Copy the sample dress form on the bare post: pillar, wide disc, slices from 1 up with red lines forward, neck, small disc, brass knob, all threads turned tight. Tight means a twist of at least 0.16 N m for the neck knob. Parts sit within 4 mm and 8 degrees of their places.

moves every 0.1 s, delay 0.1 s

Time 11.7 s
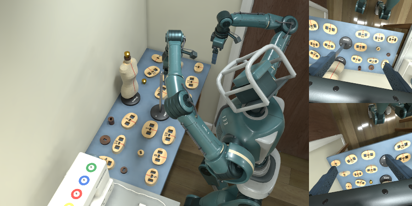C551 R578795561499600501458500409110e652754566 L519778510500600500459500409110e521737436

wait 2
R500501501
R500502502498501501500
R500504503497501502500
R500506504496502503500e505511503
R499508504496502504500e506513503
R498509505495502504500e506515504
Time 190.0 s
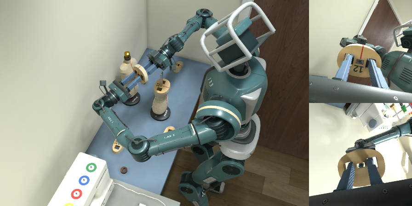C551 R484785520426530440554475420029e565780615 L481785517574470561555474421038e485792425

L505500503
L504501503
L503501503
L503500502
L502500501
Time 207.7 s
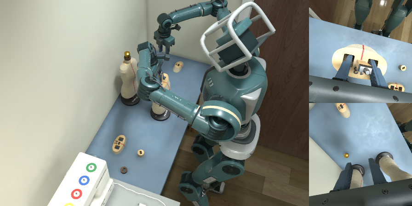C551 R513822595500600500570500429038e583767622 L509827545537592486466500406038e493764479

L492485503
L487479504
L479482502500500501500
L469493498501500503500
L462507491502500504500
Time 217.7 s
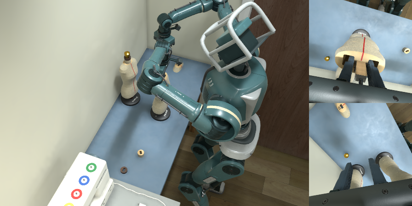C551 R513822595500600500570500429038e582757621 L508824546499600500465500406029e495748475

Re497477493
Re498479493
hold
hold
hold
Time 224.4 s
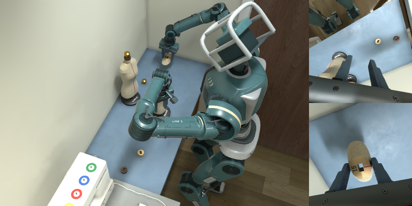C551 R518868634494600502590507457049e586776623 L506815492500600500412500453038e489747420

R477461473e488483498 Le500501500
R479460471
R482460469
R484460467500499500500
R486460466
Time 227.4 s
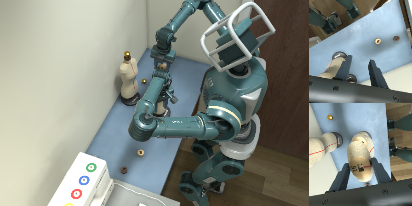C551 R508805546494600501593506464049e557742604 L506815492500600500412500453038e489747420

R500513500
R500514500
R500516500
R500519500e496505499
R500520500
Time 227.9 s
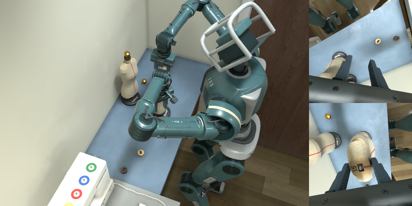C551 R508811546494600501593506464049e556746605 L506815492500600500412500453038e489747420

R500518500
R500514500
R500510500
R500505500
hold
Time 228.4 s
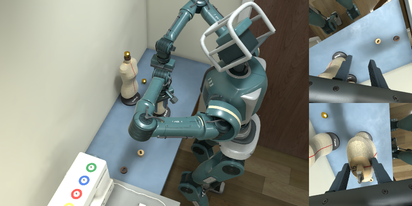C551 R508820546494600501593506464049e554749605 L506815492500600500412500453038e489747420

hold
R500500500500500500517
hold
hold
hold
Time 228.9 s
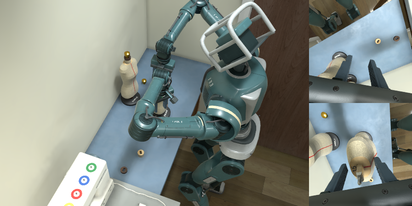C551 R508820546494600501593506464066e554749605 L506815492500600500412500453038e489747420

R500498500 L498503499500499500509
R500493500 L496508498500498500500
R501485501 L492519495500494500500
R501477503 L488531493500489500500
R502475512500499499500 L485540491500484500500
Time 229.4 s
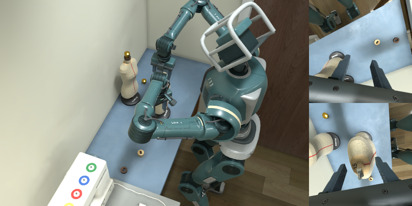C551 R509816546494600501593506464066e555748605 L504820490500600500415500448047e488749419

R502479526500497499500 L483543489500482500500e497520493
R501484539500492499500 L482544489500481500500e498518494
R500488545500487498500e528504518 L483543490500480500500e498520494
R498491546500484497500e524506515 L483542490500480500500
R497494545500483497500e520507512 L483542489500481500500
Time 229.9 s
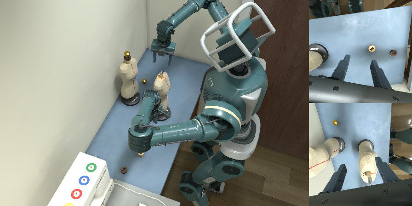C551 R509806563496600500597504478066e566747612 L495843485500600500437500422047e486760416

R495496545500482497500 L483544489500481500500
R493497546501482498500 L483545489500480500500
R491499544501485498500 L482545490500482501500
R491502541501490499500 L483544490500485501500
R492503532500494499500 L486536491501490500500
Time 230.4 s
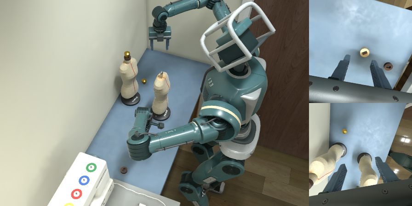C551 R506805586500600499600500507066e574752617 L486866479500600499466499406047e486773415

R494502522 L490525494501495500500
R496501511 L494513497
hold
hold
hold
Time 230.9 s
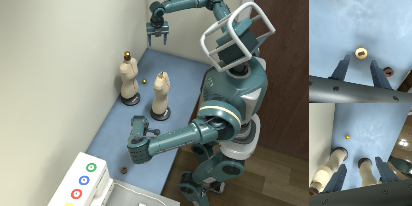C551 R504806595501600499599499510066e575754618 L482876477500600500473500404047e486779415

hold
L500500500
hold
R499499499
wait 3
L500508499
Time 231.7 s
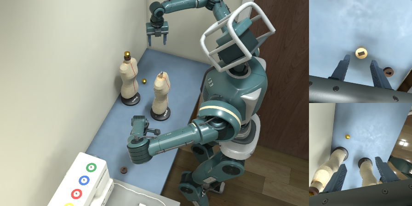C551 R504805594501600499599500510066e574754618 L482875477500600500472500404047e486779415

L500517498
L501524499499500500500e498510509
L500525499
L500524500
L500520500
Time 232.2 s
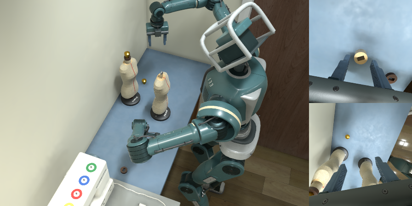C551 R504805594501600499599500510066e575754618 L482884477500600499473499404047e485783418

L500515500
L500509500
L500504500
hold
hold
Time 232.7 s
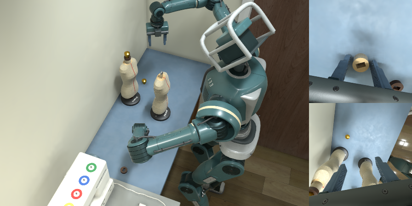C551 R504805594501600499599500510066e575754618 L482891477500600499472499404047e485787420

L500500500500500500460
L500500500500500500460
L500500500500500500460
L500500500500500500464
hold
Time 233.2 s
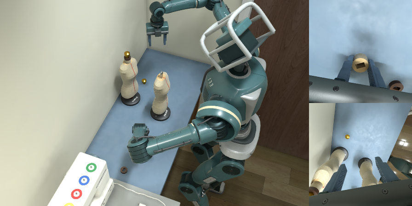C551 R504805594501600499599500510066e575754618 L482891477500600499472499404032e485787420

hold
L500499500
L500494500
L500487500
L501475503
L502463507500502500500
L505455514500505500500
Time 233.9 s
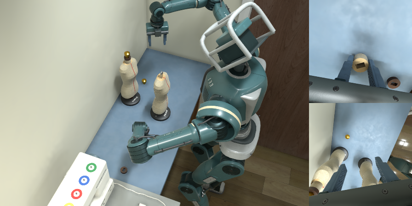C551 R504805594501600499599500510066e575754618 L482886477500600499473499404032e485784418

L507453519500508500500e496472507
L509452524500509500500e495473512
L509453526500510499500
L510455528500511499500
R500500500 L510455530500511500500
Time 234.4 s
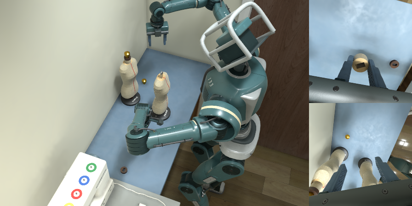C551 R504805594501600499599500510066e574754618 L486861487500600500460500408032e484771421

L511456530500511500500
L511456531500512500500
L511457531499512500500
L511457531499512500500e501478527
L511457531500511500500e503477526
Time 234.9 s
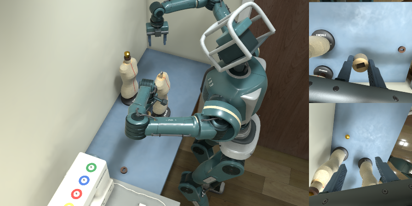C551 R504805594501600499599499510066e574754618 L492838503500600499442499419032e483760432

L511457530501511500500e505477525
L512457530500510500500
L512457531500510499500
L512458531500509500500
L513459531500507500500
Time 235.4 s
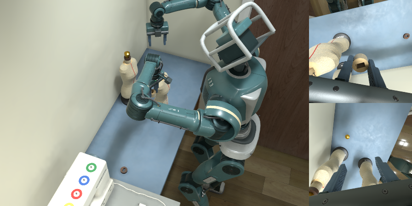C551 R504805594501600499599499510066e574754618 L498815519500600499427499431032e486749446

L514464535500504500500
L515472537
L514485536
L512496532
L510503527e511499526
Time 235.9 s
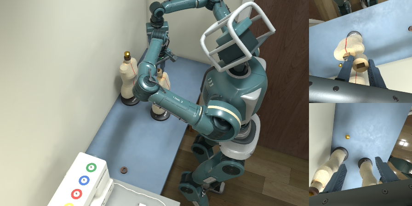C551 R504805594501600499599500510066e574754618 L505799537500600499423499437032e492743463

L507507521e508501519
L504510512
L501512504
L499508500
hold
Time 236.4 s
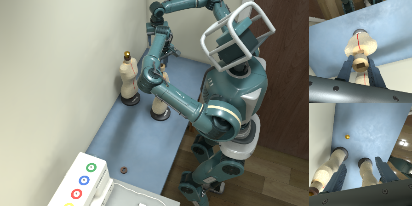C551 R504805594501600499599500510066e574753618 L508803546500600499423499437032e495745473

hold
L501502499500500500507
L500504499
L500508500
L500511500501500500500
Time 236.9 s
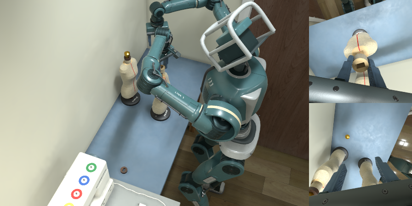C551 R504805594501600499599500510066e575753618 L508804545500600499423499437033e494745472

L501513500
L500513500
L500515500
L500517500
L500515500
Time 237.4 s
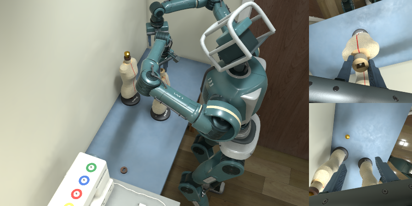C551 R504805594501600499599500510066e575753618 L508811545500600500423500437033e493748472

L500512500
hold
L500502500
hold
hold
L500501500500500500514
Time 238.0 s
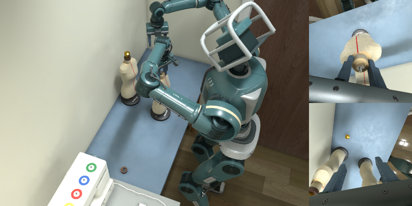C551 R504805594501600499599500510066e575753618 L508816545500600500423500437033e493751473

hold
hold
hold
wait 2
L500496500
L500490500
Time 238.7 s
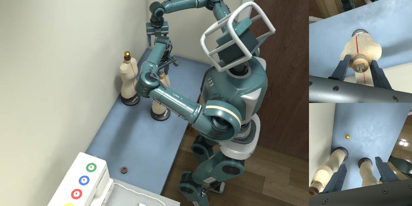C551 R504805594501600499599500510066e575753618 L508816545500600500423500437047e493751473

L499480500500498500500
L499469499500495500500
L496465493500491500500
L492471483500488500500
L485486472499483500500e495486472
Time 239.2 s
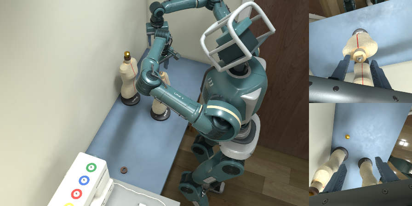C551 R504805594501600499599500510066e575753618 L508804544499600500427500431047e494745471

L479503463499478500500
R500500500 L476517457500474500503
L476526454500471500500
L476531455500468500500
L477534456500467499500e493508460
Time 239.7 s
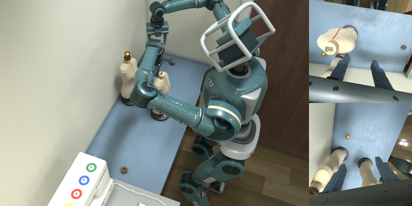C551 R504805594501600499599500510066e575754618 L497807525499600500461500408050e488743451

L478535458500466499500
L479536459499465500500
L479538459499465500500
L479538460500466500500
L479538460500466500500
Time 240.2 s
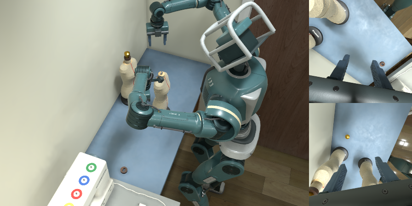C551 R504806594500600499599500510066e575754618 L486825503500600500521500402050e486749432

L480539460500466500500
L479540460500467500500e503517474
L480541460500468500500e504516476
L480541461500470500500e505521474
L480541462500472501500e506531472
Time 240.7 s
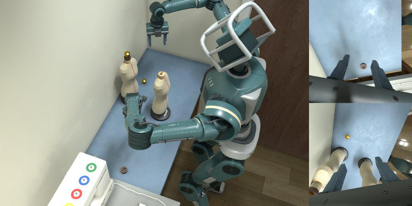C551 R504806594501600499599500510066e575754618 L475846482501600500573500432050e486758416

L480541461500477501500e507529475
L481541461500483500500e507527480
Re501499500 L482539464500490500500e508526482
L484537467
L487529473
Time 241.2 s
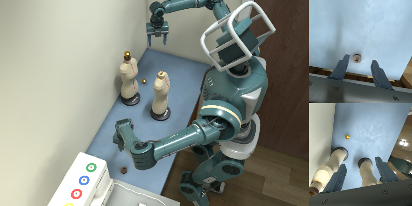C551 R504806594500600499600500510066e575753618 L465868463501600500593500463050e490773404

L492519482
L496510491
L498504496
L499500499
hold
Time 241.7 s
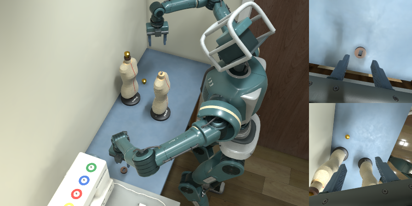C551 R504805594500600499599500510066e575753618 L461877454500600501593500463050e492778401

hold
hold
L500508500
L500517499499500500500
L501524499
L500525500
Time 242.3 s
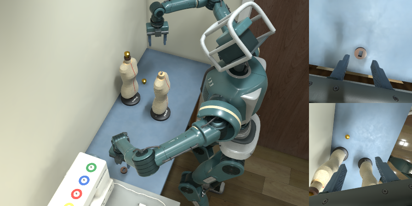C551 R504805594501600499599500510066e575753617 L461880454500600500593500463050e491779403

L500524500
L500521500
L500515500
L500509500
L500504500
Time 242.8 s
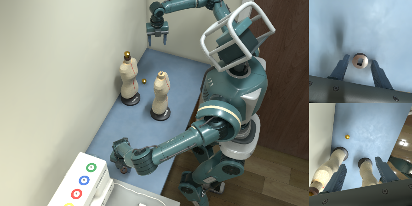C551 R504806594501600499599500510066e575753617 L461891454500600500593500463050e490786407

hold
hold
L500500500500499500460
L500500500500499500460
L500500500500500500460
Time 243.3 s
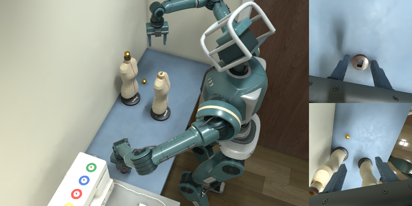C551 R504806594501600499599500510066e575753617 L461892454500600500593500463045e490786407

L500500500500500500464
L500499500
L500493500
L500486501
L502476507
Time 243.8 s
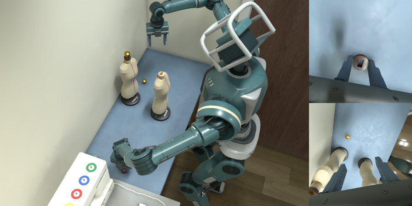C551 R504806594501600499599500510066e575753617 L461891454500600500593500464034e490786407

L506468515
L510462526e496479503
L514461533
L516460537
L517460537
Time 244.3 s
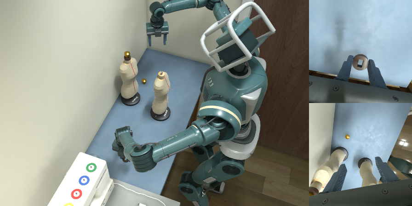C551 R504806594501600499599499510066e575753617 L465875463500600500593500464034e489777407

L518460536
L518460537
L519460537e493480522
L519461536e494478523
L519460536
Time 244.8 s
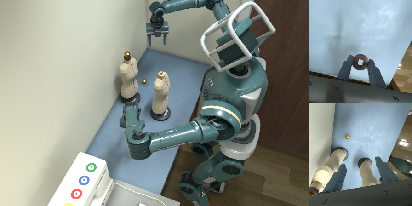C551 R504805594501600499599499510066e575753617 L474854483500600500593500464034e485768415

L519461536
L519460536
L518460536
L518460537
L518461537
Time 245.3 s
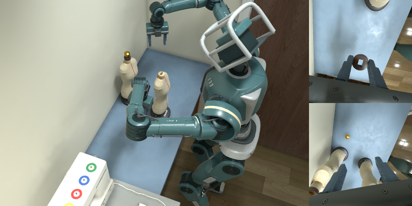C551 R504805594501600499599500510066e575753617 L484833501500600500593500464034e484758429

L519461537
L519461537500499500500
L519463538e508480536
L519464539e511480537
L520467540501499500500e513482538
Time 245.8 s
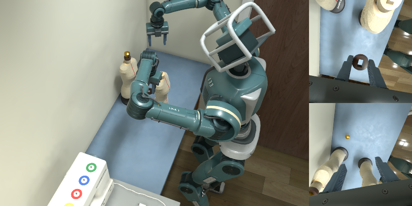C551 R504805594501600499599499510066e575753617 L494813521500600499594500465034e486748447

L521472540
L520482537
L519491533
L517500526500499500500
L514506520
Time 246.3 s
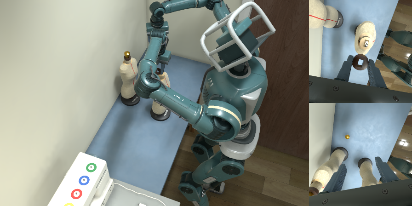C551 R504806594501600499599500510066e575753617 L504801540500600500594500466034e493742466

L508511511
L503512504
L500508500
hold
hold
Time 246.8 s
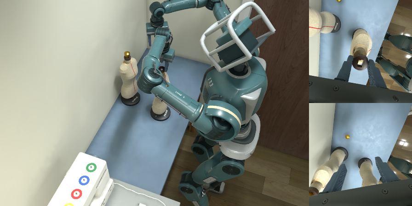C551 R504806594501600499599499510066e575753617 L508805546500600500594500466034e495744472

hold
L500502500500500500507
L500504500500499500500
L500508501
L500511501
L500512500
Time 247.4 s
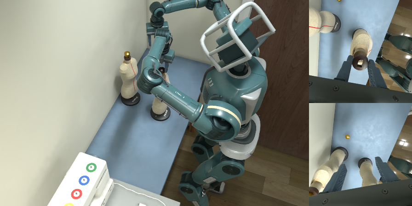C551 R504805594501600499599500510066e575753617 L508806546500600500594500467034e495745472

L500512500
L500508500
L500504500
L500501500
hold
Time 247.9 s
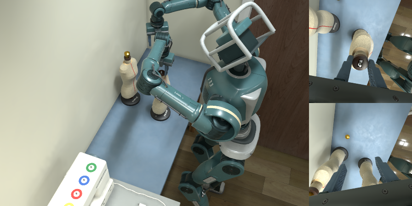C551 R504806594501600499599500510066e575753617 L508811546500600500594500467034e494747473

hold
L500501500500500500514
hold
hold
hold
L500496500
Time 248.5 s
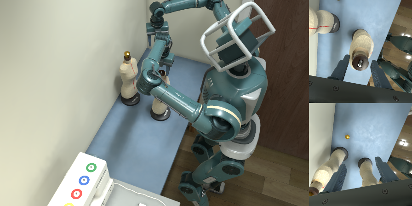C551 R504806594501600499599500510066e575753617 L508812546500600500594500467048e494747473

L500489500
L499480497
L496473493
L490470482
L483472467
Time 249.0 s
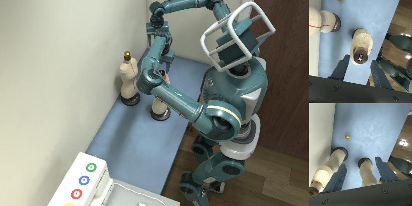C551 R504806594501600499599500510066e575753617 L508804545500600500594500467048e494744471

L477476455500497500500e491485453
L474479449500492500500
L474480449499483500500
L476482452499473500500
L477484457499468500500
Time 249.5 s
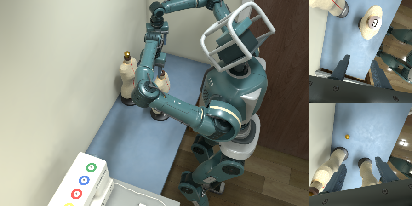C551 R504806594501600499599500510066e575753617 L496792523499600500598501479048e491737448

L479486460499468499500
L483489467499475499500
L488493477500484500500
L493496487500491500500
L497498494
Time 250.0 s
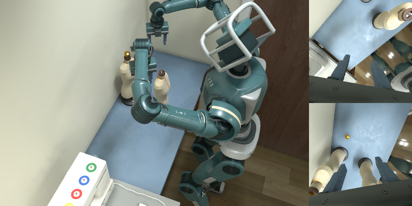C551 R504805594501600499599500510066e575753617 L487785504500600500597500526048e492735430

R499503501500499500477
R498509502500498500500
R496519504500495500500
R493531506500491500500e494509500
R489542508500487500500e490512499
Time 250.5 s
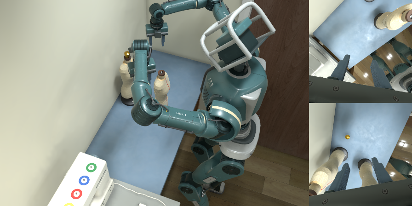C551 R503809595501600499599499513047e574755618 L486784503501600500596499529048e492735428

R487549509500484500500
R487553509500482500500
R487553508500481501500
R487553508500481501500
R487553507500482501500e482522493
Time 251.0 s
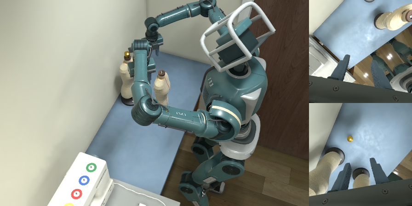C551 R497834599501600500591499541043e567764617 L486784503500600500596500529048e492735428

R486553507500484501500e480522491
R485552506500487501500e481526489
R485550505500492501500e480528487
R485546503e481526485
R487536501501499501500
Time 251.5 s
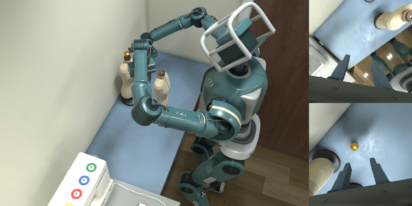C551 R489862603501600500578500563043e557778612 L486784503500600500596500529048e492735428

R490524500
R494512500500500500500
R497504500
hold
hold
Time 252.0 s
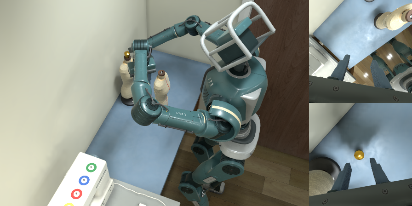C551 R485873603501600500578500563043e552785607 L486785503500600500596500529048e492735428

R498508500500501501500
R497516501
R497522501
R498523501500501501500
R499522500
